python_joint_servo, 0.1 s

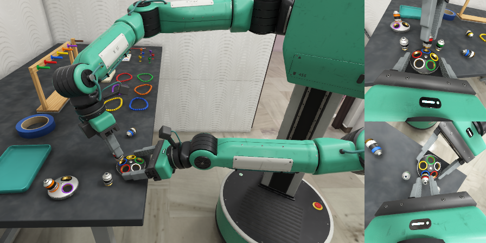R joints 80 62 -92 77 -74 82 -150, 606 -458 59, -13 30 -95, 32 91 24, 21. L joints 54 -19 -81 51 -127 17 -2, 589 -415 16, 32 -86 -40, -94 -35 1, 79. Torso joints 609. Camera 924 -87 471, -73 -39 -56, -50 87 4
right.servo_j([1.401, 1.077, -1.605, 1.340, -1.283, 1.428, -2.618])
right.gripper.move(0.021)
left.servo_j([0.948, -0.325, -1.414, 0.892, -2.223, 0.305, -0.027])
left.gripper.move(0.079)
torso.move(0.609)

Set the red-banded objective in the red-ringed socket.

right.servo_j([1.445, 0.990, -1.643, 1.299, -1.349, 1.520, -2.489])
right.gripper.move(0.013)
left.servo_j([0.948, -0.324, -1.415, 0.893, -2.220, 0.304, -0.028])
left.gripper.move(0.070)
